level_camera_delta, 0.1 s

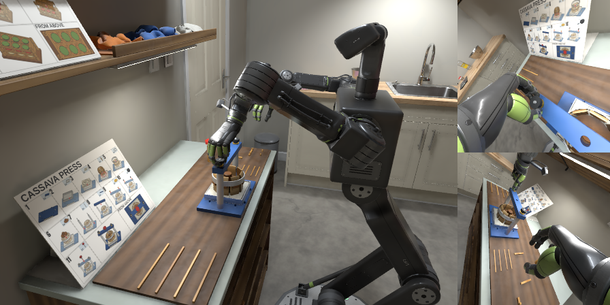R 155 457 1418, -21 96 -18, -75 -27 -61, 41, tips 15 19 124, 24 75 125, 6 75 125, -10 40 66, -21 40 59. L -30 481 1018, 0 100 0, 72 0 70, 22, tips 15 -24 124, 23 -61 126, 6 -60 125, -10 -40 60, -21 -39 54. Base. Camera 699, 0 40 91, 100 0 0

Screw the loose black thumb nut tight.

R500500500500500500501t500500500i500500500m500500500r500500499l500500500 L500500501501529500484t502477493i498513495m499512495r500499498l500500499 B500500500
